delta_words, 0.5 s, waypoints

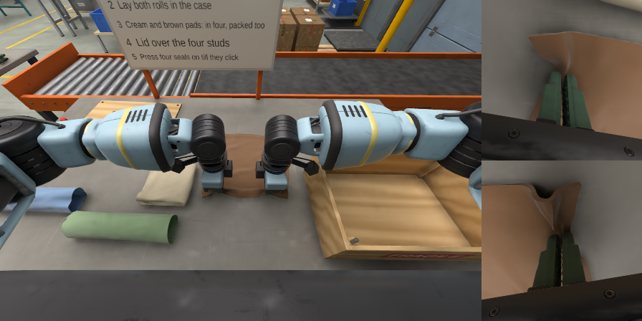R 84 459 242, 1 100 -2, -2 -2 -100, 4. L -66 459 248, 0 100 -1, 2 1 100, 4. Base. Head 0 53. Camera 479, 0 80 60, 100 0 0

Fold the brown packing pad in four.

R left 2 up 1 near 74 tipaway 0 close 1 L left 1 near 74 tipaway 0 close 1 B500500500
